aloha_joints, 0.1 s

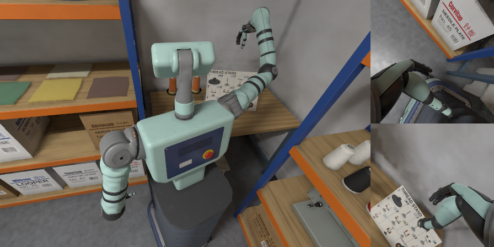R joints 56 95 -2 70 120 -121 47, 436 -591 1274, 1 0 -100, 97 -26 1, 46, tips 13 10 105, 18 69 106, 3 69 105. L joints -10 18 -6 53 94 -47 31, 195 261 505, 6 -90 -43, -42 -42 81, 81, tips 13 10 103, 18 -89 104, 3 -89 105. Torso joints 263. Base. Camera -361 224 1657, 61 -36 -70, -46 -89 6
[-0.179, 0.314, -0.099, 0.929, 1.640, -0.813, 0.539, 1.00, 0.013, 0.010, 0.103, 0.018, -0.089, 0.104, 0.003, -0.089, 0.105, 0.973, 1.653, -0.044, 1.230, 2.089, -2.108, 0.817, 0.57, 0.013, 0.010, 0.105, 0.018, 0.069, 0.106, 0.003, 0.069, 0.105, 0.263, 0.000, 0.000, 0.000]

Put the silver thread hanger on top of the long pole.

done
